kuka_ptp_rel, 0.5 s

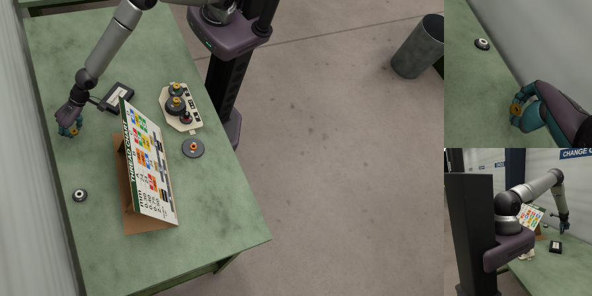R joints 2 72 7 63 17 9 -32, 748 63 44, 0 0 -100, 97 24 0, 21, tips 15 28 124, 24 64 125, 6 64 125, -10 40 60, -21 39 55. Torso joints 826. Base. Camera 902 836 1335, -41 -28 -87, -78 59 18

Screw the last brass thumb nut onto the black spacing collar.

PTP_REL {A1 18.27, A2 -10.96, A3 17.47, A4 25.53, A5 -7.66, A6 -5.07, A7 -14.92}
GRIP(6.3)
SET_ring({ring_x 0.1, ring_y 0.8, ring_z -1.7})
SET_little({little_x -1.0, little_y 1.1, little_z -2.7})
